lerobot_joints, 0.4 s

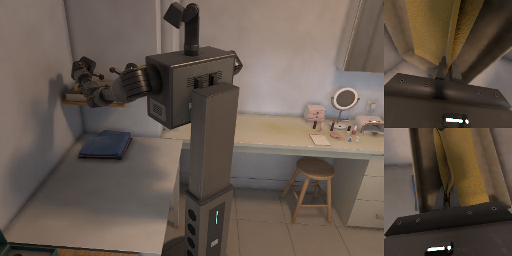R joints 42 -13 -32 84 -19 -84 2, 659 83 402, 63 26 -73, 68 -64 37, 9. L joints 60 3 -4 55 -53 -84 -75, 779 211 403, 48 0 -88, -68 64 -37, 9. Torso joints 934. Base. Camera -945 822 1062, 68 -57 -46, -63 -77 3
{"right_j1.pos": 42.0, "right_j2.pos": -13.1, "right_j3.pos": -31.6, "right_j4.pos": 84.1, "right_j5.pos": -19.0, "right_j6.pos": -83.9, "right_j7.pos": 1.9, "right_grip.pos": 8, "left_j1.pos": 60.3, "left_j2.pos": 3.0, "left_j3.pos": -3.7, "left_j4.pos": 55.1, "left_j5.pos": -53.3, "left_j6.pos": -84.1, "left_j7.pos": -74.7, "left_grip.pos": 8, "t1.pos": 934.3, "forward.pos": 0.0, "left.pos": 0.0, "turn_left.pos": 0.0}

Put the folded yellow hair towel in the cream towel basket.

{"right_j1.pos": 42.1, "right_j2.pos": -13.3, "right_j3.pos": -30.7, "right_j4.pos": 83.5, "right_j5.pos": -19.2, "right_j6.pos": -83.6, "right_j7.pos": 1.5, "right_grip.pos": 5, "left_j1.pos": 61.0, "left_j2.pos": 3.0, "left_j3.pos": -4.7, "left_j4.pos": 53.5, "left_j5.pos": -52.5, "left_j6.pos": -83.8, "left_j7.pos": -75.1, "left_grip.pos": 5, "t1.pos": 934.1, "forward.pos": 0.3, "left.pos": 0.0, "turn_left.pos": 0.0}
